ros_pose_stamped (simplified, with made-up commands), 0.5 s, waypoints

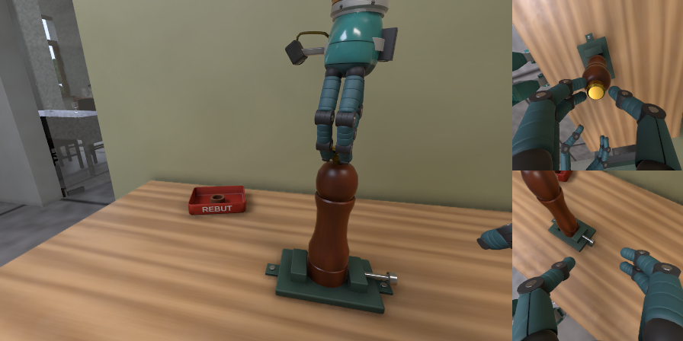R 474 -148 163, 47 46 -75, 70 -72 0, 66, tips 0 -42 146, 12 41 146, -12 41 146. L 522 28 220, 0 0 -100, 97 -23 -1, 31, tips 0 25 146, 12 -24 146, -12 -24 147. Base. Head 20 19. Camera 196 31 292, 89 32 -33, 34 -94 0
right_pose: {position: {x: 0.4736, y: -0.1476, z: 0.1627}, orientation: {x: -0.868, y: -0.352, z: -0.324, w: 0.133}}
right_gripper: {position: 0.0657}
right_thumb: {thumb_x: 0.0000, thumb_y: -0.0420, thumb_z: 0.1459}
right_index: {index_x: 0.0115, index_y: 0.0408, index_z: 0.1464}
right_middle: {middle_x: -0.0115, middle_y: 0.0408, middle_z: 0.1464}
left_pose: {position: {x: 0.5218, y: 0.0280, z: 0.2199}, orientation: {x: -0.783, y: -0.622, z: 0.001, w: 0.002}}
left_gripper: {position: 0.0314}
left_thumb: {thumb_x: 0.0000, thumb_y: 0.0247, thumb_z: 0.1456}
left_index: {index_x: 0.0115, index_y: -0.0238, index_z: 0.1464}
left_middle: {middle_x: -0.0115, middle_y: -0.0238, middle_z: 0.1468}
base: {forward: 0.0000, left: 0.0000, turn_left: 0.000}
head: {pan: 0.343, tilt: 0.335}

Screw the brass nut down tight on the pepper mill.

right_pose: {position: {x: 0.4738, y: -0.1474, z: 0.1626}, orientation: {x: -0.868, y: -0.352, z: -0.324, w: 0.133}}
right_gripper: {position: 0.0663}
right_thumb: {thumb_x: 0.0000, thumb_y: -0.0422, thumb_z: 0.1459}
right_index: {index_x: 0.0115, index_y: 0.0412, index_z: 0.1464}
right_middle: {middle_x: -0.0115, middle_y: 0.0412, middle_z: 0.1464}
left_pose: {position: {x: 0.5215, y: 0.0301, z: 0.2204}, orientation: {x: -0.346, y: -0.938, z: -0.001, w: 0.002}}
left_gripper: {position: 0.0320}
left_thumb: {thumb_x: 0.0000, thumb_y: 0.0246, thumb_z: 0.1457}
left_index: {index_x: 0.0115, index_y: -0.0239, index_z: 0.1464}
left_middle: {middle_x: -0.0115, middle_y: -0.0233, middle_z: 0.1467}
